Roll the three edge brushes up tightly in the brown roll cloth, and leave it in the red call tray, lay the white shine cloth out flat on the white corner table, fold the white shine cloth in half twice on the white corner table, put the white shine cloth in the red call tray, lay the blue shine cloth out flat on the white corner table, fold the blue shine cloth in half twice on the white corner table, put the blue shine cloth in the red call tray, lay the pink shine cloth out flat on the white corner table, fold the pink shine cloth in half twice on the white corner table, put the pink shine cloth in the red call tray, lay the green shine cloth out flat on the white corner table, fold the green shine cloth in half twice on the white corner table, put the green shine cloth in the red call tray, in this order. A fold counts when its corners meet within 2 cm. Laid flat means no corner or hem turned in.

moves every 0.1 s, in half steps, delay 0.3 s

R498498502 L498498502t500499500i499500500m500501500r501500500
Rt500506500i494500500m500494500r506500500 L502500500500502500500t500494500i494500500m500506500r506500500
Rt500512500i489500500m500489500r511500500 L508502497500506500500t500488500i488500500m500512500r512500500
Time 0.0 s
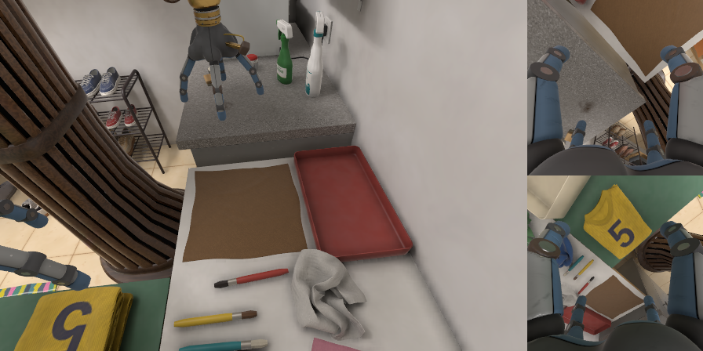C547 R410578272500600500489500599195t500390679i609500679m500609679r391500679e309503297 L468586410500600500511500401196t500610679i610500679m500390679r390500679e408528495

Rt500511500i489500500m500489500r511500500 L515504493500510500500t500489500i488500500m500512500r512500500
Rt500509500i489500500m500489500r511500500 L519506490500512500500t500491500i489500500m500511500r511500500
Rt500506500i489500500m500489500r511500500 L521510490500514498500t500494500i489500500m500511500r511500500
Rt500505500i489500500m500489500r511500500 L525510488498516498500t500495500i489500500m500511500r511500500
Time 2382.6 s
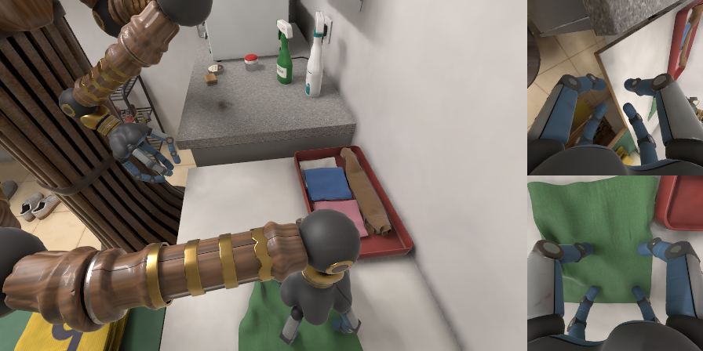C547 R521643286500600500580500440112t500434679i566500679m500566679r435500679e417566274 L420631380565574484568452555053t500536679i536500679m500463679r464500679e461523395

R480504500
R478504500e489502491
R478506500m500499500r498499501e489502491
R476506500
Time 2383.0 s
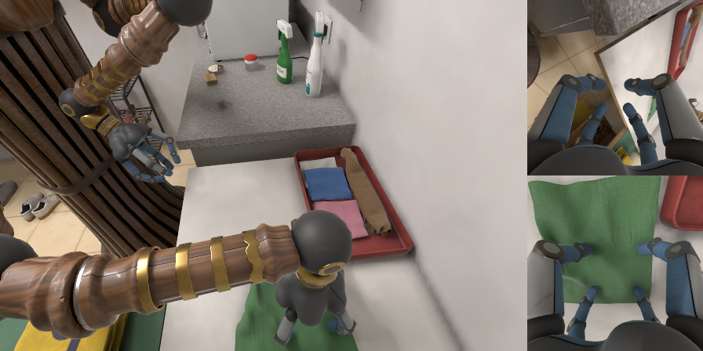C547 R518643285500600500580500440112t500434679i566500679m500566679r435500678e414567272 L420631380565574484568452555053t500536679i536500679m500463679r464500679e461523395

R476506500
R476506500
R476506500
R474506500i500500501
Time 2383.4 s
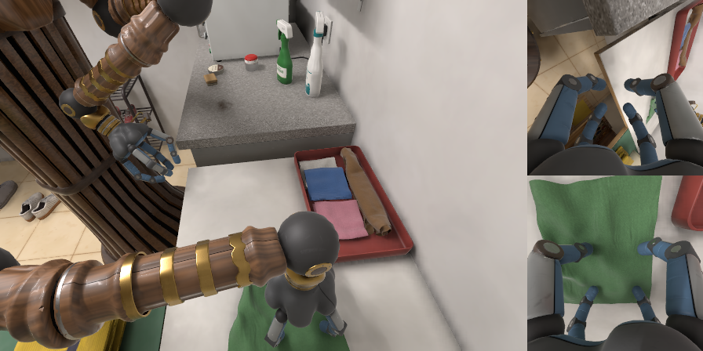C547 R513643285500600500580500440112t500434679i566500679m500566679r435500679e410566269 L420631380565574484568452555053t500536679i536500679m500463679r464500679e461523395

R472506504
R470506506
R471506508
R471508508i498498500e483504489
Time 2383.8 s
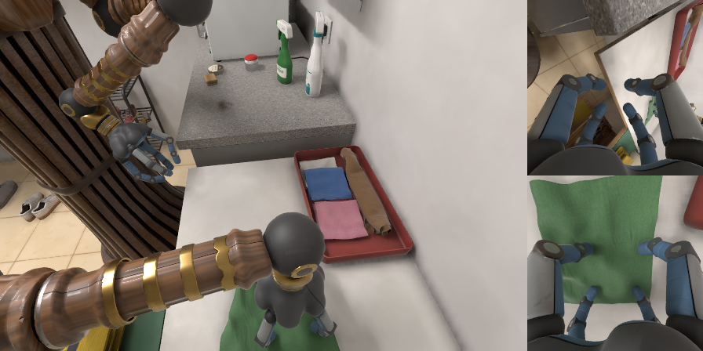C547 R508643285500600500580500440112t500434679i567501679m500566679r434500679e406567266 L420631380565574484568452555053t500536679i536500679m500463679r464500679e461523395

R471508510r497499501
R471508512
R471506512i499498500
R473506514
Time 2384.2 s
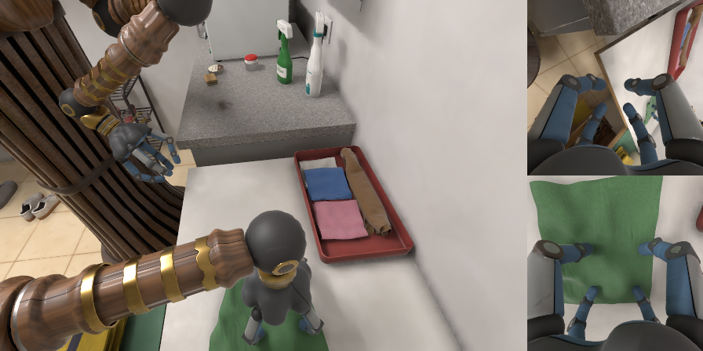C547 R503643286500600500580499440111t500434679i566501679m500565679r434501679e401568262 L420631380565574484568452555053t500536679i536500679m500463679r464500679e461523395

R475508516r498498501
R477506516
R481506520r499498501
R484508521
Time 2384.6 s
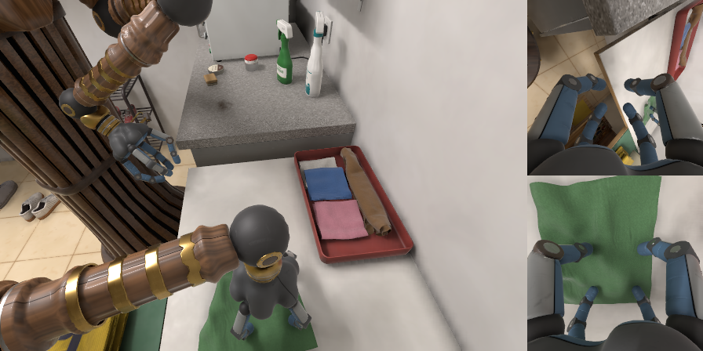C547 R498643288500600499580499440111t500434679i565500679m500565679r433501679e397569260 L420631380565574484568452555053t500536679i536500679m500463679r464500679e461523395

R484508525502502500500r500498501e498506500
R482508530r501498501
R482508531i501499501
R485508535i502499501r502497500
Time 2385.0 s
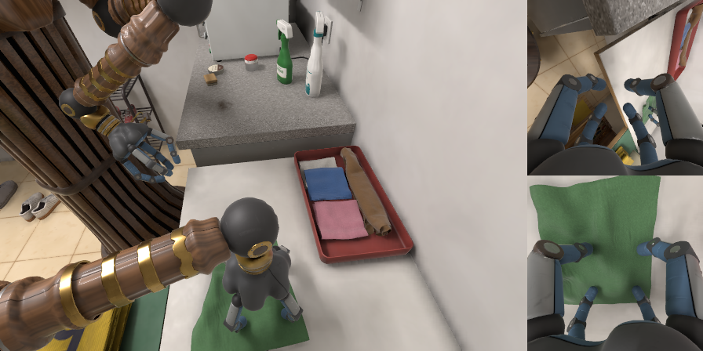C547 R494643292500600499580500440111t500434679i564500679m500565679r432501679e395569260 L420631380565574484568452555053t500536679i536500679m500463679r464500679e461523395

R485508537
R485508539r503497500
R485508541i503499501r502498500
R485506543e508504505
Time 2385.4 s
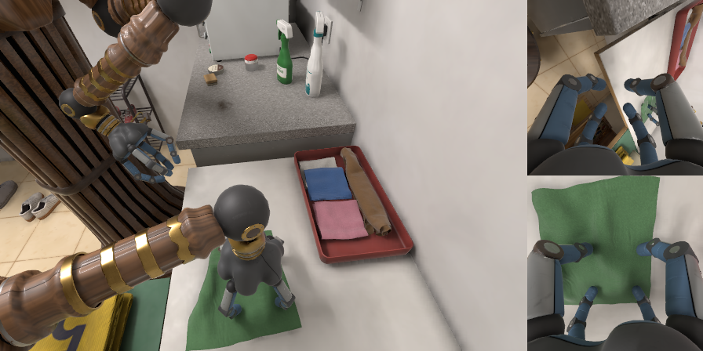C547 R491643299500600499579499439111t500434679i564500679m500565679r433500679e395570260 L420631380565574484568452555053t500536679i536500679m500463679r464500679e461523395

R486506545i504499500r502499500
R487508543
R487506543
R489506543r501500501
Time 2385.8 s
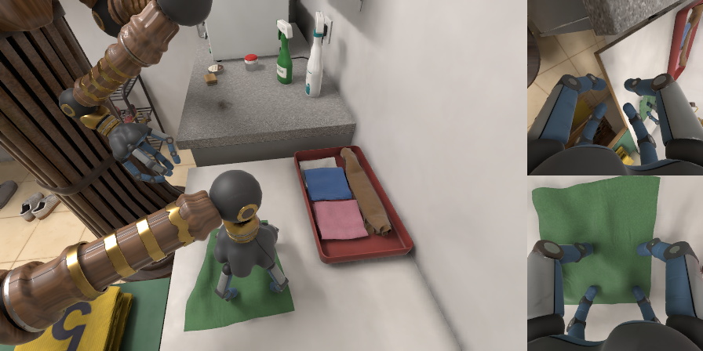C547 R488643307500600500579499439111t500434679i565500679m500565679r434499679e396570260 L420631380565574484568452555053t500536679i536500679m500463679r464500679e461523395

R490506545m500501500
R489506543i501499501
R489506543
R489506543e511504507
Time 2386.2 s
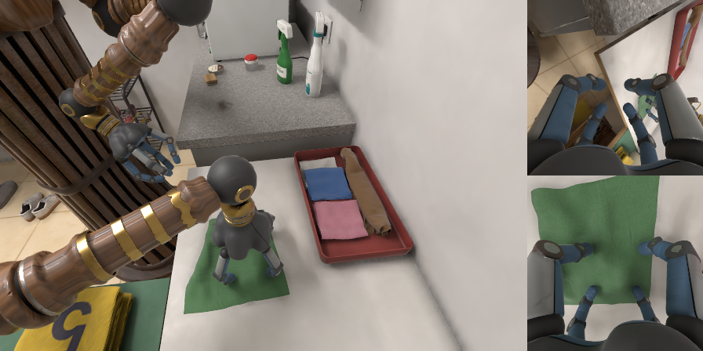C547 R486643315500600499579500439111t500434679i567500679m500565679r434500679e398572261 L420631380565574484568452555053t500536679i536500679m500463679r464500679e461523395

R488506547e515506511
R488508549e515512513
R490508549i501499500
R490506551
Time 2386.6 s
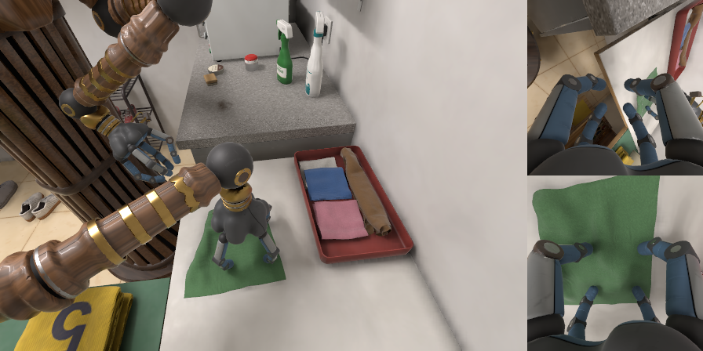C547 R484643324500600499579500439112t500434679i566500679m500566679r434500679e400572263 L420631380565574484568452555053t500536679i536500679m500463679r464500679e461523395

R488506553
R490506549r501499500
R490506547
R492506545e517508515
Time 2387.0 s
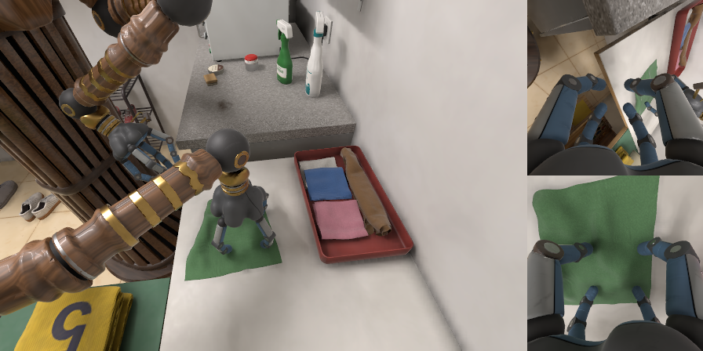C547 R482643334500600499579500439112t500434679i566500679m500566679r434500679e404573266 L420631380565574484568452555053t500536679i536500679m500463679r464500679e461523395

R493506539e515502511
R493506533m500499500
R494506529i501500501
R496506522
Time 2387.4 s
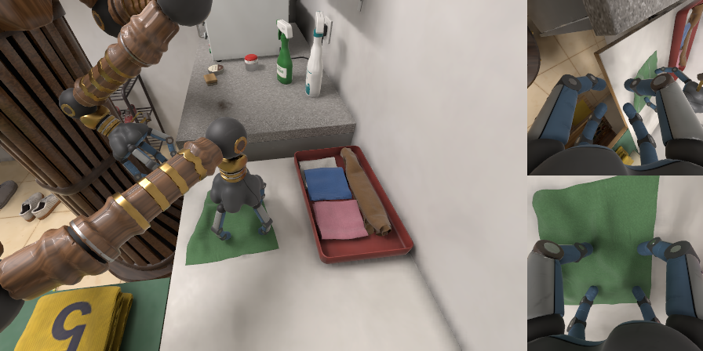C547 R481643343500600500579500439112t500434679i566500679m500566679r435500679e408574269 L420631380565574484568452555053t500536679i536500679m500463679r464500679e461523395

hold
R496506506
hold
Ri503499500r500499501
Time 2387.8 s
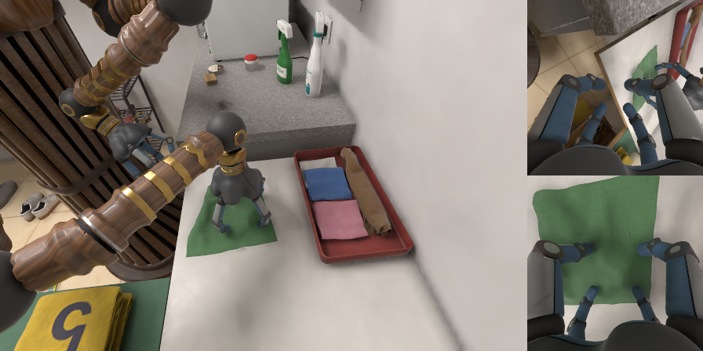C547 R480643347500600500579500439112t500434679i565501679m500566679r435500679e410574271 L420631380565574484568452555053t500536679i536500679m500463679r464500679e461523395

hold
R494506502i503498500
R490508499
R484508497
R480508496i500499500r498498501
R478508496i499499500r496498501
R477508494i498499500r495498501
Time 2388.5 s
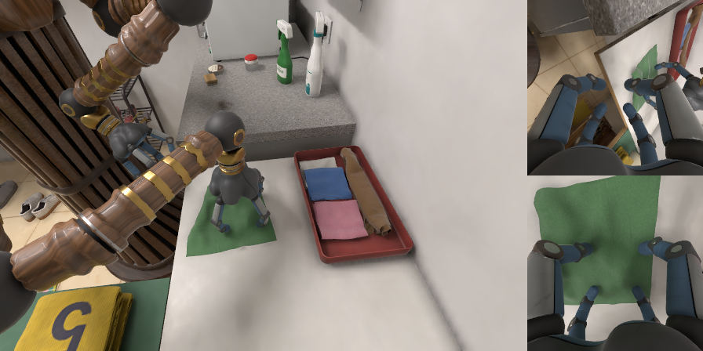C547 R479643346500600500580500439112t500434679i568500679m500566679r437501679e409575270 L420631380565574484568452555053t500536679i536500679m500463679r464500679e461523395

R475510494i497499500r494498501
R473510494
R473510492i497500501r493498501
R475510494i497500501
